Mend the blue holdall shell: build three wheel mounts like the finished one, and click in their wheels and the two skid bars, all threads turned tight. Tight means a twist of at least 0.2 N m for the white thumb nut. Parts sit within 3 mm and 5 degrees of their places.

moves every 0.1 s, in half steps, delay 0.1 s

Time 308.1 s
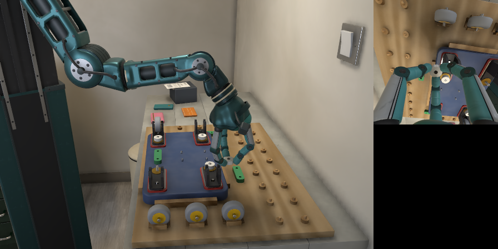C523 R524599427501600500406501533020t500482652i516509652m484509651e443543436

R365494548501532502500
R363500549501532502500
R369508548499532503500
R382516543499530503500
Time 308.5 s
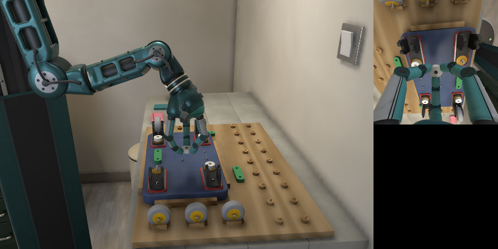C523 R496598437501600500415501553020t500482652i516509652m484509651e419551440

R414530530501522502500
R450544518501512502500
R480544509
R495534503
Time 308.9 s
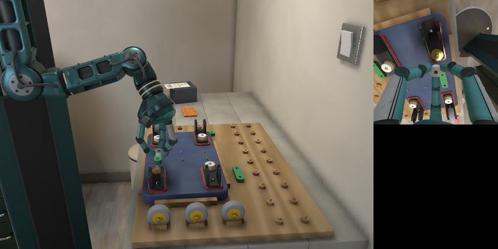C523 R480604442501600500423501564020t500482652i516509652m484509651e403552438

R500518500501500502500
R500506500
hold
hold
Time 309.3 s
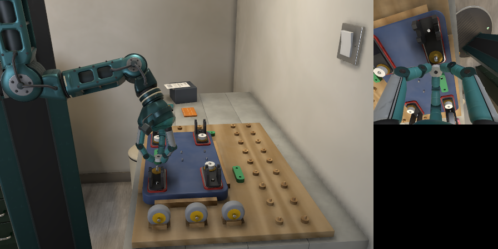C523 R480608442500600500423500564020t500482652i516509652m484509651e402552438

hold
hold
R498502488
R496502475500502500500
R496502475
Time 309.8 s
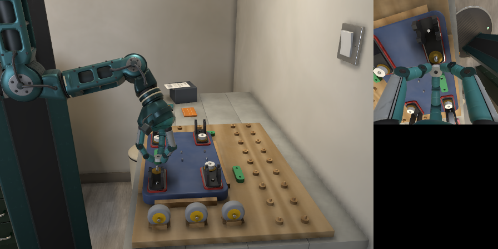C523 R480608441500600500423500564020t500482652i516509652m484509651e402552438

R498502483
R498506492
R498508496
R500508500
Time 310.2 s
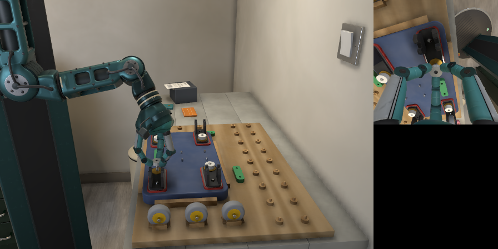C523 R480608438500600500424500565020t500482652i516509652m484509651e401552438

R500506500i485490492m514492493
Ri485490492
Ri485490492
Ri485490492
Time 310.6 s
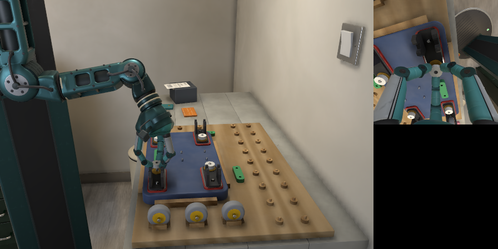C523 R479610438500600500424500565020t500482652i516509652m484509652e401552438

Ri485490492
R500502500i485490492
R500506500i485490492
R500510500i485490492
R500510500i485490492
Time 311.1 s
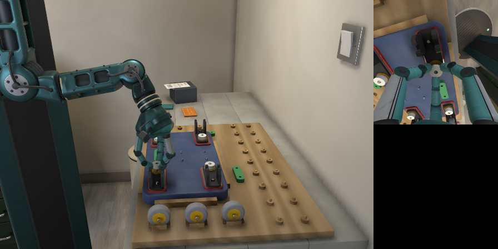C523 R479611438500600500424500565020t500482652i516509652m484509652e401552438

R500506500i485490492
Ri485490492
Ri485490492
Ri485489492
Ri485489492
Rt500509496i489492494m510494495
R498502501t500503499i496497499m504498499
R496502505t500499500i501500500m499500500
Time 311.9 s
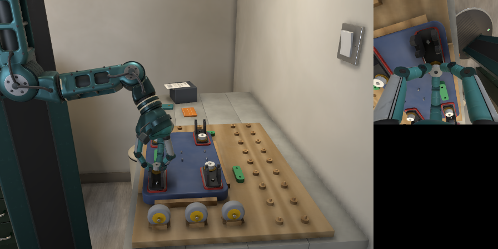C523 R479611437500600500424500565021t500482652i516509652m484509652e401552438

R494502506t500499500i501501500
R492502507t500499500i502501500m498501500
R492502507t500499500i502501500m498501500
R492502507t500496499i505503500m495503500
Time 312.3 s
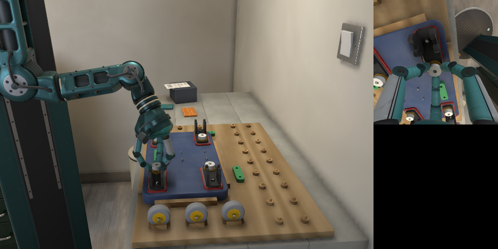C523 R479611438501600500424500565026t500478653i518510652m482510652e400552438

R490502507t500489499i510506500m490506500
R490502507t500483499i514508500m486508501
R493500504t500484499
R495498503t500493500
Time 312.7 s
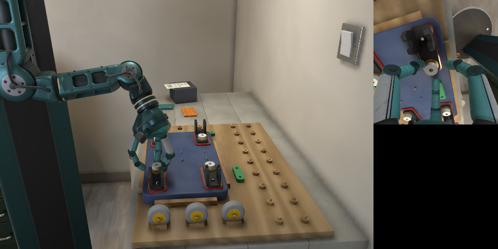C523 R477612439500600500424500565053t500463652i529517653m471517652e399552437

R496500505t500501501
R493500504
R482500501
R473500496t500501500
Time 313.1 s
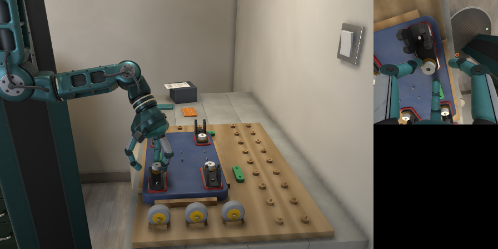C523 R476611440500600500424500565060t500461653i533519653m467519653e398552437

R468500499
R467500506t500504499
R472500515t500505499
R480500527t500507499
